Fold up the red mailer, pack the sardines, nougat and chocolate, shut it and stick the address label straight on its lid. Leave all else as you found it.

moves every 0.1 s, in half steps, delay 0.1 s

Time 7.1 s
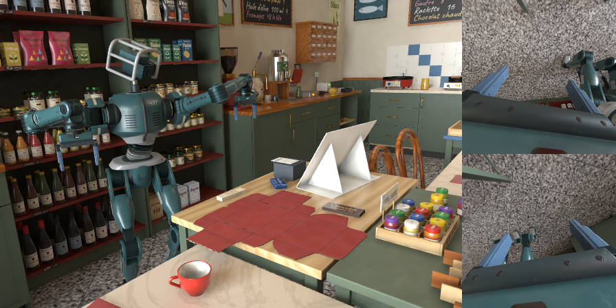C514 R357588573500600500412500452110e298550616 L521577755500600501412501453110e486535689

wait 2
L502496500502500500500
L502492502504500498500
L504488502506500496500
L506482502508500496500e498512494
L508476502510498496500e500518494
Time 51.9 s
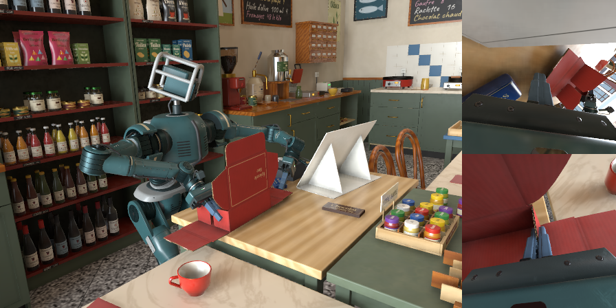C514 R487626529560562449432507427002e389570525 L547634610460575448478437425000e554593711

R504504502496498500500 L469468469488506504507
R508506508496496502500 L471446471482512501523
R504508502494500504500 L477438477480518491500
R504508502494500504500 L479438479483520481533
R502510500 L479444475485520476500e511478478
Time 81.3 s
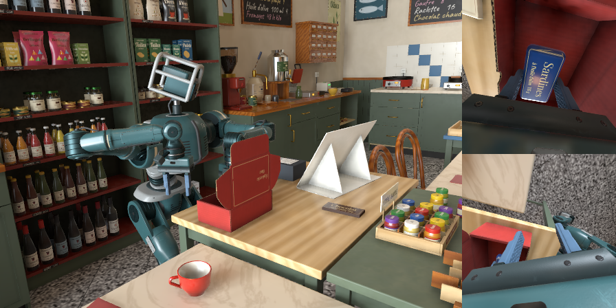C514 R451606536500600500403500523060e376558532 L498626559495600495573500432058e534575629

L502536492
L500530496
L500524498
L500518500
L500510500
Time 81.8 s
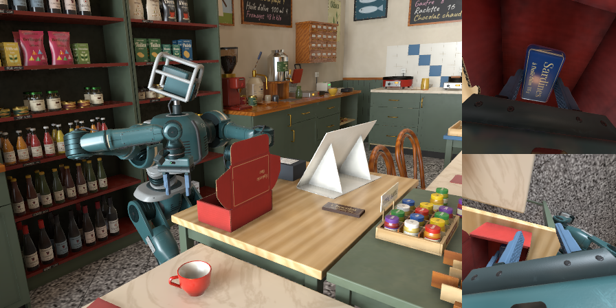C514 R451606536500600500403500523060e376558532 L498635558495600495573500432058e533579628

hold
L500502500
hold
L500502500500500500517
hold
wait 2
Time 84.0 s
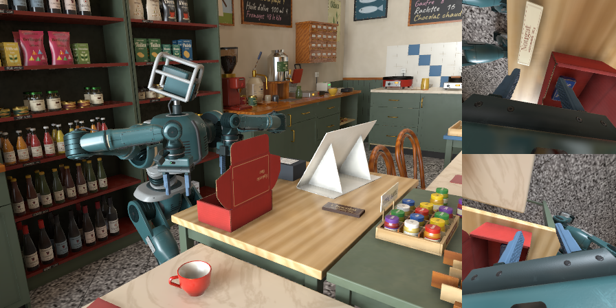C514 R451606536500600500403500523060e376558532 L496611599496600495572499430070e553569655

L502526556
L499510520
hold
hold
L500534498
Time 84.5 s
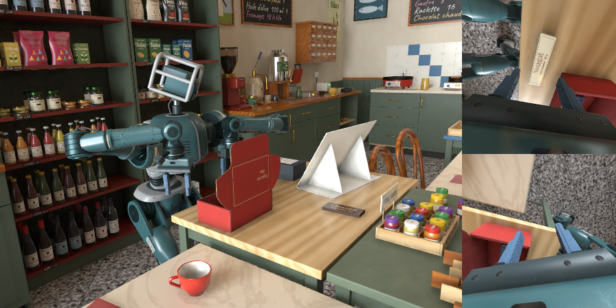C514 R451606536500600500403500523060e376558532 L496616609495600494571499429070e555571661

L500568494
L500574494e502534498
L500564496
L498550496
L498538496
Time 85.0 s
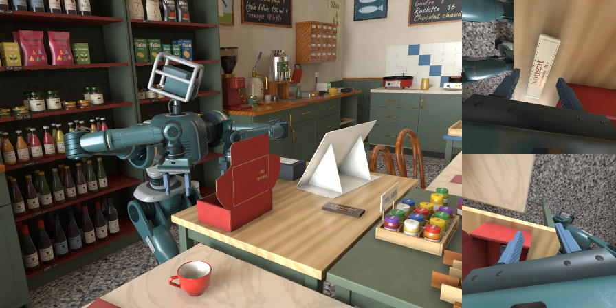C514 R451606536500600500403500523060e376558532 L496632608495600495570500429070e555580660

L500522498
hold
hold
L500498500500500500495
hold
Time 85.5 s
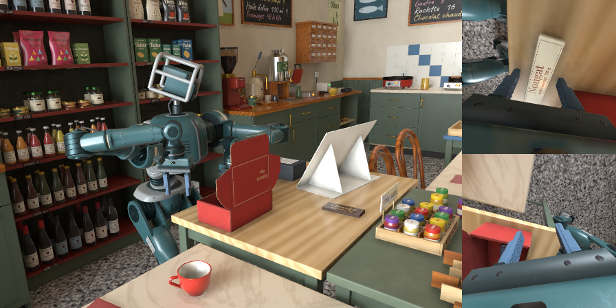C514 R451606536500600500403500523060e376558532 L496636608495600495571500429070e555582660

L500500500500500500495
L500500500500500500495
L500500500500500500495
L500500500500500500495
L500500500500500500495
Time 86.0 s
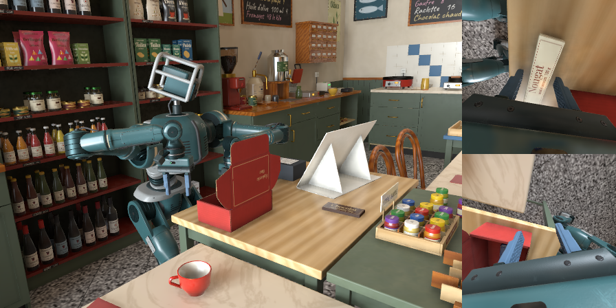C514 R451606536500600500403500523060e376558532 L496636608495600495571500429055e555582660

L500500500500500500495
L500500500500500500495
L500500500500500500495
L500500500500500500495
L500500500500500500495
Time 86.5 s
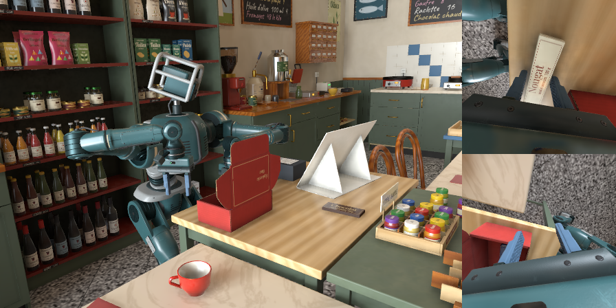C514 R451606536500600500403500523060e376558532 L496636608495600495571500429043e555582660

L500500500500500500495
L500500500500500500495
L500500500500500500495
L500500500500500500495
hold
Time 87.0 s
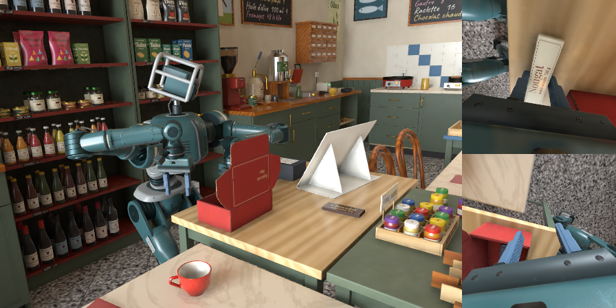C514 R451606536500600500403500523060e376558532 L496636608495600495570500429036e555582660

L500500500500500500495
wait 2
L500464502
L502426502500500500504
L504414500
L502420494
L501432478
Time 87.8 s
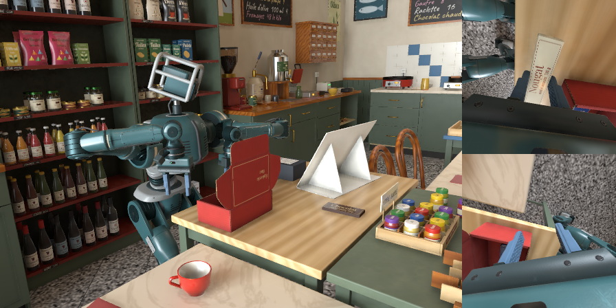C514 R451606536500600500403500523060e376558532 L496621608495600495571500429036e555573660

L499446458500498500500
L496460434500496500500
L493474416500496500500
L493486406500496500500
L497494402
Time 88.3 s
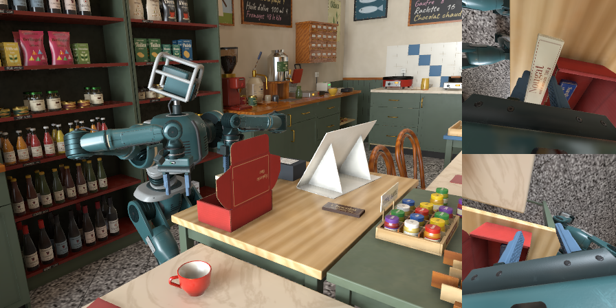C514 R451606536500600500403500523060e376558532 L496609591495600496572500431036e547567646

L501502406498498500500
L505510412498498500500
L509514418
L510516428
L507512458
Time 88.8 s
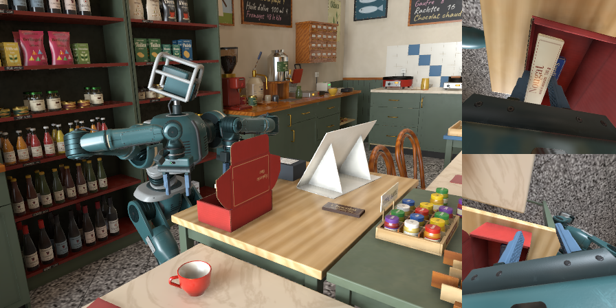C514 R451606536500600500403500523060e376558532 L497611567495600496573501432036e537568632

L502504486
hold
L500500500
L502504498
L506526490
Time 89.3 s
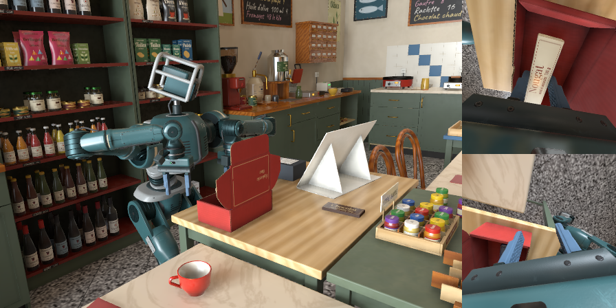C514 R451606536500600500403500523060e376558532 L497612563495600495573500432036e536568631

L510550484
L512558484
L510550486
L506540490
L502532494
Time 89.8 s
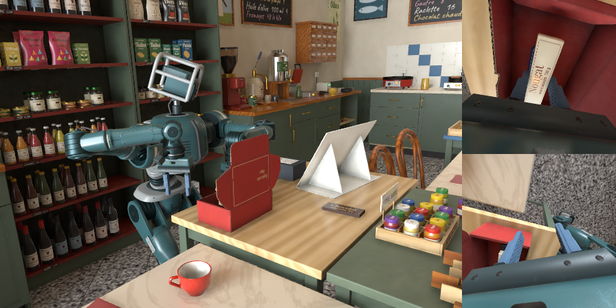C514 R451606536500600500403500523060e376558532 L500624560495600495573500432036e535575630

L502526498
L500520500
L500512502
hold
hold
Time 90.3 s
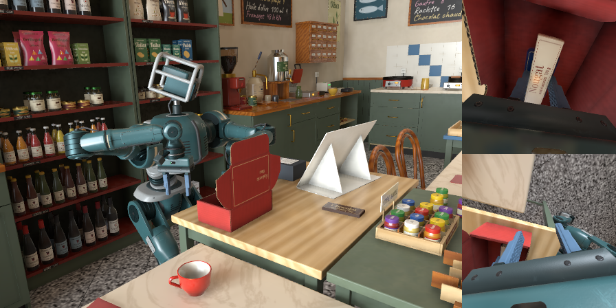C514 R451606536500600500403500523060e376558532 L500630560496600495573499432036e535577630

L500502500500498500517
hold
hold
hold
hold
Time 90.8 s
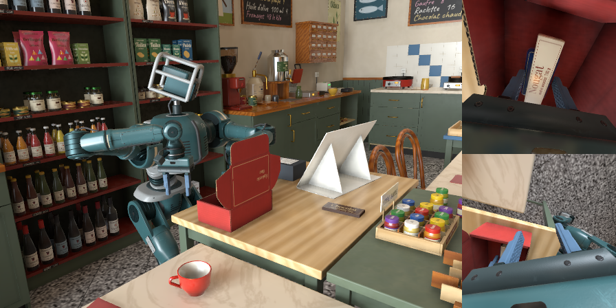C514 R451606536500600500403500523060e376558532 L500630560496600495574499433053e535577630

hold
L498480502
L496444506
L492422514
L491420522
L489430540
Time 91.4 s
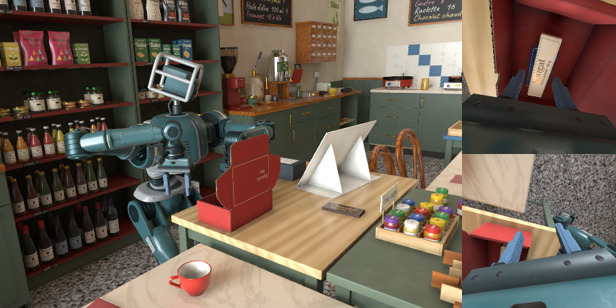C514 R451606536500600500403500523060e376558532 L499617562496600494574499433053e536570631

L486442566
L495458582500498502500
L516472581496490504500
L544486567490478508504
L576498552484466510500
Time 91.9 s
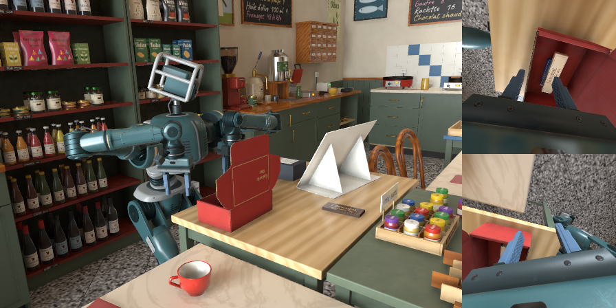C514 R451606536500600500403500523060e376558532 L499605580494599491577498437053e548566647

L597506539482458511510
L605510531482456511500
L605510525482456509507
L607510519482454505500e521516595
L612512511482452501507
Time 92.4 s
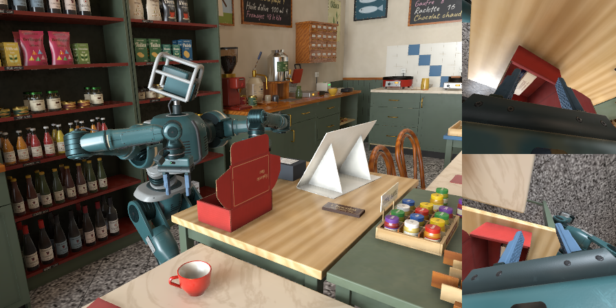C514 R451606536500600500403500523060e376558532 L526607590493595470596498473070e559573676

L614512499482452499500
L612514485484450496507
L613516473488448494500
L607518461490448492508
L602520449492450492500
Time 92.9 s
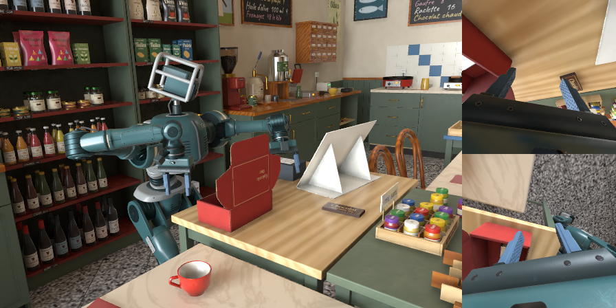C514 R451606536500600500403500523060e376558532 L558611587514590458598495521089e559576682

L596518439494452494500
L588518433496452496500
L580518430496456498500
L570518432494460502500
L562516434492464504500
